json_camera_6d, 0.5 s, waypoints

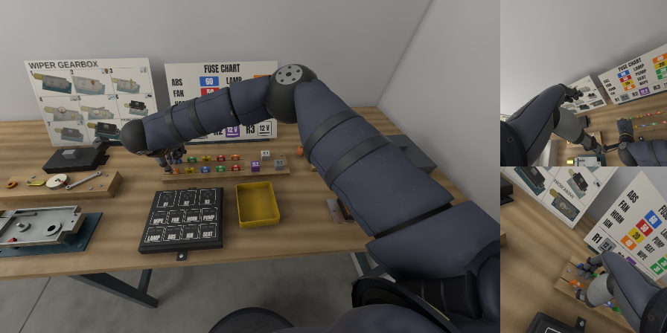R -249 -3 614, 0 68 73, -8 -73 68, 22, tips 15 29 123, 24 66 125, 6 66 124, -10 40 66, -21 39 59. L -240 -307 264, 0 68 73, 34 69 -64, 96, tips 15 12 123, 21 -106 124, 4 -106 125, -13 -107 122, -28 -104 102. Base. Head -20 47. Camera 508, 0 -68 -73
{"right": {"position": [-0.249, -0.003, 0.614], "rotation": [-0.997, 0.055, -0.053, -0.076, -0.730, 0.679], "gripper": 0.022, "thumb": [0.015, 0.029, 0.123], "index": [0.024, 0.066, 0.125], "middle": [0.006, 0.066, 0.124], "ring": [-0.010, 0.040, 0.066], "little": [-0.021, 0.039, 0.059]}, "left": {"position": [-0.240, -0.307, 0.264], "rotation": [0.939, -0.251, 0.233, 0.343, 0.687, -0.641], "gripper": 0.096, "thumb": [0.015, 0.012, 0.123], "index": [0.021, -0.106, 0.124], "middle": [0.004, -0.106, 0.125], "ring": [-0.013, -0.107, 0.122], "little": [-0.028, -0.104, 0.102]}, "base": [0.000, 0.000, 0.000], "head": [-0.350, 0.821]}

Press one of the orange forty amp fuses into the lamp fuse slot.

{"right": {"position": [-0.247, 0.002, 0.620], "rotation": [-0.997, 0.054, -0.053, -0.076, -0.731, 0.678], "gripper": 0.013, "thumb": [0.015, 0.032, 0.124], "index": [0.024, 0.060, 0.126], "middle": [0.006, 0.060, 0.125], "ring": [-0.010, 0.040, 0.066], "little": [-0.022, 0.039, 0.060]}, "left": {"position": [-0.241, -0.307, 0.265], "rotation": [0.939, -0.251, 0.233, 0.343, 0.687, -0.641], "gripper": 0.096, "thumb": [0.015, 0.012, 0.123], "index": [0.021, -0.106, 0.124], "middle": [0.004, -0.106, 0.125], "ring": [-0.013, -0.107, 0.122], "little": [-0.028, -0.104, 0.102]}, "base": [0.000, 0.000, 0.001], "head": [-0.350, 0.820]}
